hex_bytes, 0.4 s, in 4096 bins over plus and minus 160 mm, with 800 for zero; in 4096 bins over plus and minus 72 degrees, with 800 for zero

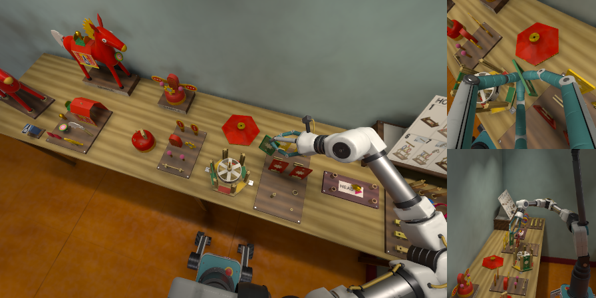R 191 720 353, -51 75 42, 82 57 0, 0, tips 0 -6 198, 7 4 200, -5 1 199. Base. Camera 934, -1 91 41, 100 1 0

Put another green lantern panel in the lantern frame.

6C157B78B78B91A943E21800800800800800800800800800800800800
